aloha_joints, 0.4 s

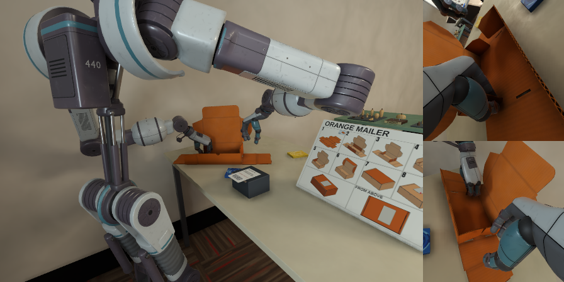R joints 56 55 -66 101 85 -47 -31, 617 -187 136, 3 6 -100, 42 90 7, 50, tips 21 23 153, 30 93 154, 6 93 155. L joints 24 34 -40 107 32 -54 -26, 596 106 23, 33 17 -93, -47 88 0, 0, tips 20 -46 152, 26 -63 152, 6 -63 154. Torso joints 568. Base. Camera -433 -581 481, 82 50 -29, 50 -86 -9
[0.411, 0.598, -0.694, 1.862, 0.561, -0.948, -0.451, 0.00, 0.020, -0.046, 0.152, 0.026, -0.063, 0.152, 0.006, -0.063, 0.154, 0.970, 0.962, -1.152, 1.768, 1.492, -0.815, -0.543, 0.42, 0.021, 0.023, 0.153, 0.030, 0.093, 0.154, 0.006, 0.093, 0.155, 0.568, 0.000, 0.000, 0.000]

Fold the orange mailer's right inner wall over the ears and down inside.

[0.412, 0.593, -0.701, 1.832, 0.560, -0.934, -0.462, 0.00, 0.025, -0.074, 0.140, 0.028, -0.048, 0.146, 0.007, -0.053, 0.149, 1.017, 0.840, -1.089, 1.423, 1.872, -1.165, -1.300, 0.42, 0.021, 0.023, 0.153, 0.030, 0.093, 0.154, 0.006, 0.093, 0.155, 0.567, 0.000, 0.000, 0.000]
